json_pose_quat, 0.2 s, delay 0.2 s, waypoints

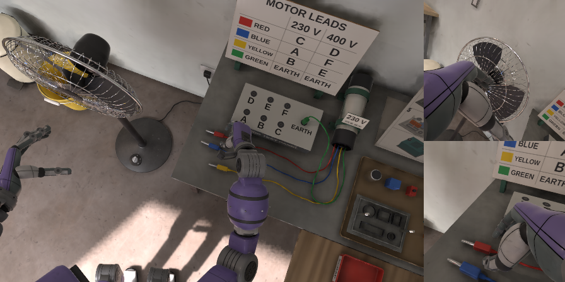R 641 -325 37, 10 43 -90, 97 -24 0, 24, tips 15 19 124, 15 74 125, 6 44 74, -10 41 66. L 491 79 350, 49 -72 -49, -81 -58 4, 96, tips 15 12 123, 21 -106 124, 4 -106 125, -13 -107 122. Base. Camera 352 -292 1132, 24 1 -97, 8 -100 1
{"right": {"position": [0.641, -0.325, 0.037], "rotation": [0.140, -0.767, -0.601, -0.177], "gripper": 0.024, "thumb": [0.015, 0.019, 0.124], "index": [0.015, 0.074, 0.125], "middle": [0.006, 0.044, 0.074], "ring": [-0.010, 0.041, 0.066]}, "left": {"position": [0.491, 0.079, 0.350], "rotation": [0.245, 0.773, -0.385, 0.442], "gripper": 0.096, "thumb": [0.015, 0.012, 0.123], "index": [0.021, -0.106, 0.124], "middle": [0.004, -0.106, 0.125], "ring": [-0.013, -0.107, 0.122]}, "base": [0.000, 0.000, 0.000]}

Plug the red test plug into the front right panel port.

{"right": {"position": [0.643, -0.312, 0.014], "rotation": [0.135, -0.770, -0.598, -0.175], "gripper": 0.015, "thumb": [0.015, 0.025, 0.124], "index": [0.015, 0.066, 0.125]}}
